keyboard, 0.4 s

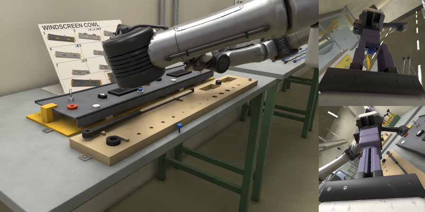R 71 175 994, -82 -26 -50, -53 68 51, 3. L 46 165 983, 82 27 51, -21 -68 70, 28. Base. Camera 344, 1 34 94, 100 -2 0

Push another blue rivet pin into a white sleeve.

R> x3 L> x28
